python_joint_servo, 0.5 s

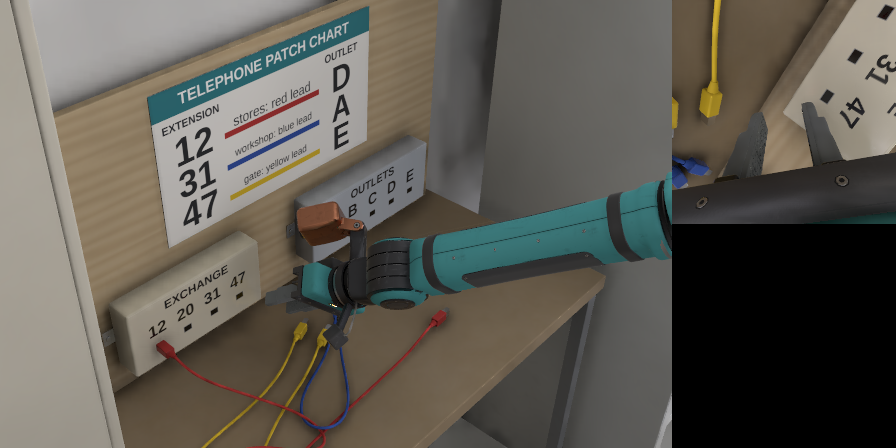R joints -32 2 117 -39 6 93, 706 394 78, 73 39 -56, 10 75 66, 34. Camera -180 904 955, 67 -46 -58, -57 -82 0
arm.servo_j([-0.566, 0.038, 2.042, -0.675, 0.099, 1.625])
arm.gripper.move(0.034)

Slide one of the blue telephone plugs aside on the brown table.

arm.servo_j([-0.583, 0.059, 1.972, -0.840, 0.504, 1.562])
